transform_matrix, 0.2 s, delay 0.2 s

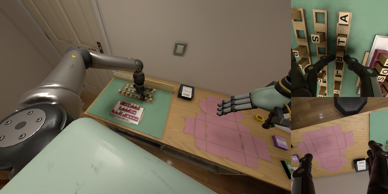R 436 -212 375, 0 0 -100, 0 100 0, 126, tips 0 -75 145, 23 74 147, 0 74 147, -23 74 147. L 553 305 55, 9 0 -100, -99 -15 -9, 18, tips 0 18 145, 23 -103 129, 0 -17 147, -23 -100 132. Base. Head 28 53. Camera 121 36 711, 53 28 -80, 47 -88 0
right matrix: -1.000 0.000 -0.003 0.436 0.000 1.000 0.000 -0.212 0.003 0.000 -1.000 0.375; gripper: 0.126; thumb: 0.000 -0.075 0.145; index: 0.023 0.074 0.147; middle: 0.000 0.074 0.147; ring: -0.023 0.074 0.147
left matrix: 0.147 -0.985 0.087 0.553 -0.989 -0.148 0.004 0.305 0.009 -0.086 -0.996 0.055; gripper: 0.018; thumb: 0.000 0.018 0.145; index: 0.023 -0.103 0.129; middle: 0.000 -0.017 0.147; ring: -0.023 -0.100 0.132
base: 0.000 0.000 0.000
head: 0.488 0.919

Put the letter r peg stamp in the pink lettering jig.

right matrix: -1.000 0.000 -0.003 0.436 0.000 1.000 0.001 -0.212 0.003 0.001 -1.000 0.375
left matrix: 0.148 -0.985 0.087 0.553 -0.989 -0.148 0.004 0.304 0.009 -0.087 -0.996 0.052; gripper: 0.000; thumb: 0.000 0.011 0.143; index: 0.023 -0.101 0.131; middle: 0.000 -0.008 0.144; ring: -0.023 -0.100 0.131
